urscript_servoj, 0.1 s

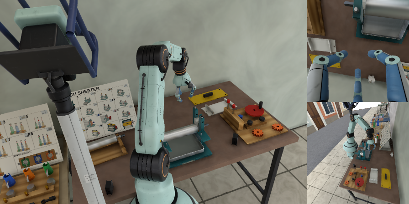R joints 35 22 89 1 57 -103, 426 -318 221, 2 -10 -99, 37 92 -9, 58, tips 0 -37 147, 32 18 147, -32 19 146. Torso joints 251. Base. Camera -629 100 978, 80 -18 -57, -29 -95 -10
servoj([0.6082, 0.3820, 1.5554, 0.0166, 1.0005, -1.7978])
rq_move(150)
set_thumb([0.000, -0.037, 0.147])
set_index([0.032, 0.018, 0.147])
set_middle([-0.032, 0.019, 0.146])
set_torso([0.251])
set_base([0.000, 0.000, 0.0000])

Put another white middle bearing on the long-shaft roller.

servoj([0.5793, 0.4253, 1.5123, 0.0119, 0.9740, -1.6945])
